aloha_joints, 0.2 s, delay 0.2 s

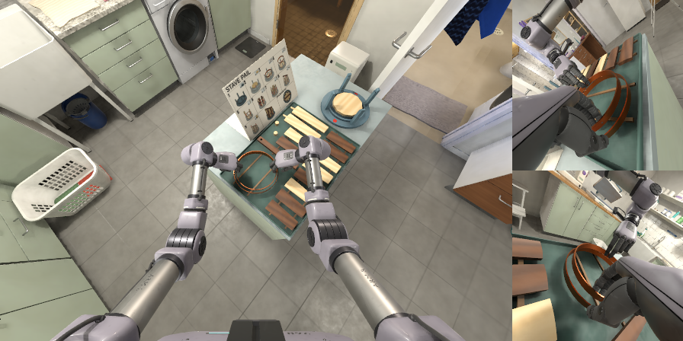R joints 28 -4 63 40 -89 -88, 529 -109 56, 0 11 -99, 1 99 11, 20, tips 15 30 125, 22 66 126, 5 65 126, -11 40 66, -27 38 59. L joints 24 -4 70 40 -86 -93, 530 109 55, 14 -11 -98, 3 99 -11, 21, tips 15 -30 125, 22 -65 126, 5 -65 126, -11 -40 66, -27 -37 59. Torso joints 569. Base. Head 0 69. Camera 216 0 856, 36 0 -93, 0 -100 0
[0.413, -0.070, 1.226, 0.694, -1.507, -1.615, 0.21, 0.015, -0.030, 0.125, 0.022, -0.065, 0.126, 0.005, -0.065, 0.126, -0.011, -0.040, 0.066, -0.027, -0.037, 0.059, 0.496, -0.065, 1.098, 0.702, -1.558, -1.528, 0.21, 0.015, 0.030, 0.125, 0.022, 0.066, 0.126, 0.005, 0.065, 0.126, -0.011, 0.040, 0.066, -0.027, 0.038, 0.059, 0.569, 0.000, 0.000, 0.000, 0.001, 1.200]

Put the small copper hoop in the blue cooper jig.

[0.415, -0.065, 1.228, 0.690, -1.510, -1.612, 0.03, 0.015, -0.037, 0.125, 0.022, -0.063, 0.126, 0.005, -0.063, 0.125, -0.011, -0.040, 0.066, -0.027, -0.037, 0.059, 0.494, -0.060, 1.107, 0.698, -1.565, -1.524, 0.03, 0.015, 0.035, 0.125, 0.022, 0.062, 0.125, 0.005, 0.063, 0.125, -0.011, 0.040, 0.066, -0.027, 0.038, 0.059, 0.569, 0.000, 0.000, 0.000, 0.002, 1.200]
